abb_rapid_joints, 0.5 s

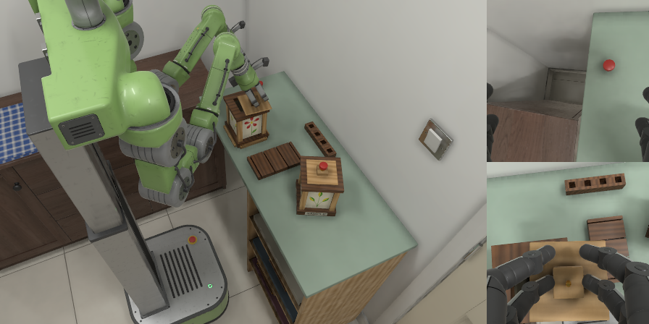R joints -48 -3 69 54 112 130 -92, 482 125 241, 42 -4 -91, -8 -100 0, 24, tips 18 -20 146, 18 20 147, -18 22 147, -18 -22 147. L joints 29 -12 55 75 33 -107 98, 531 457 180, 42 26 -87, 12 -97 -23, 126, tips 18 83 142, 18 -83 141, -18 -83 141, -18 83 142. Torso joints 826. Base. Camera 45 -779 1188, 23 56 -80, 92 -39 -1
T_ROB_R: MoveAbsJ [-48.3,-2.6,68.5,54.2,112.4,130.5,-92.1], vmax, fine, tool0;
T_ROB_R: g_MoveTo 23.8;
T_ROB_R: Set_thumb [18.4,-20.0,146.4];
T_ROB_R: Set_index [18.4,19.9,146.5];
T_ROB_R: Set_middle [-18.4,22.4,147.1];
T_ROB_R: Set_ring [-18.4,-22.0,146.9];
T_ROB_L: MoveAbsJ [29.3,-12.2,55.4,74.6,32.7,-106.6,98.3], vmax, fine, tool0;
T_ROB_L: g_MoveTo 126.1;
T_ROB_L: Set_thumb [18.4,82.9,141.6];
T_ROB_L: Set_index [18.4,-82.6,141.3];
T_ROB_L: Set_middle [-18.4,-83.0,141.4];
T_ROB_L: Set_ring [-18.4,82.7,141.6];
Set_torso [825.6];
Set_base [0.0,0.0,0.0];

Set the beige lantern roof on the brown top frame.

T_ROB_R: MoveAbsJ [-52.9,6.4,57.5,50.7,118.9,121.4,-85.1], vmax, fine, tool0;
T_ROB_R: Set_thumb [18.4,-20.3,146.7];
T_ROB_R: Set_index [18.4,20.2,146.6];
T_ROB_R: Set_middle [-18.4,-1.2,138.6];
T_ROB_R: Set_ring [-18.4,1.0,138.0];
T_ROB_L: MoveAbsJ [29.2,-12.4,55.5,74.8,32.7,-106.7,98.4], vmax, fine, tool0;
T_ROB_L: Set_thumb [18.4,83.4,141.5];
T_ROB_L: Set_index [18.4,-82.7,141.3];
T_ROB_L: Set_ring [-18.4,82.9,140.9];
Set_base [0.1,0.1,0.0];
